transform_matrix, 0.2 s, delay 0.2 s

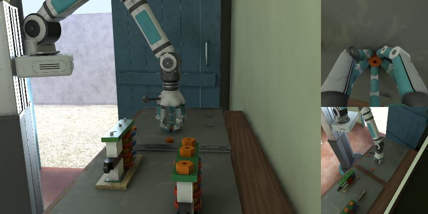R 524 -266 28, 0 0 -100, 80 60 0, 25, tips 0 -20 147, 20 -6 147, 12 17 147, -12 17 147, -19 -6 147. Base. Camera 213 -1340 358, 24 95 -22, 97 -25 -3
matrix: -0.605 0.796 -0.003 0.524 0.796 0.605 0.003 -0.266 0.004 -0.001 -1.000 0.028; gripper: 0.025; thumb: 0.000 -0.020 0.147; index: 0.020 -0.006 0.147; middle: 0.012 0.017 0.147; ring: -0.012 0.017 0.147; little: -0.019 -0.006 0.147
base: 0.000 0.000 0.000

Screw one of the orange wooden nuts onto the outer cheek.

matrix: -0.612 0.791 0.001 0.521 0.791 0.612 -0.003 -0.268 -0.003 -0.001 -1.000 0.046; gripper: 0.008; thumb: 0.000 -0.012 0.143; index: 0.011 -0.004 0.142; middle: 0.005 0.007 0.142; ring: -0.006 0.010 0.142; little: -0.010 -0.004 0.142
